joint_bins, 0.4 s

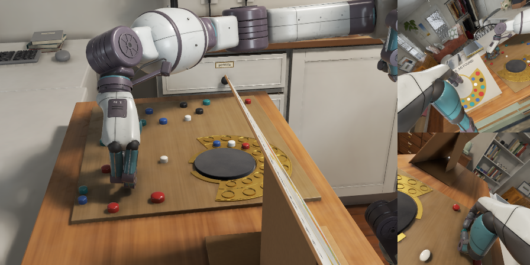R joints 124 2 -79 50 104 -67 -41, 895 220 14, 0 0 -100, 9 100 0, 1, tips 24 41 134, 27 71 135, 9 54 93. L joints 42 87 45 115 93 -103 24, 508 527 321, 0 0 -100, -100 0 0, 119, tips 21 14 152, 30 -130 154, 6 -130 154. Torso joints 267. Base. Camera 859 1009 479, -11 -90 -43, -99 13 -2

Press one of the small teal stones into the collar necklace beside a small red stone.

129 128 129 128 128 127 129 0 129 130 126 129 126 126 128 128 125 128 128 128 128 128 128 128 255 128 128 128 128 128 128 128 128 128 128 128 128 128
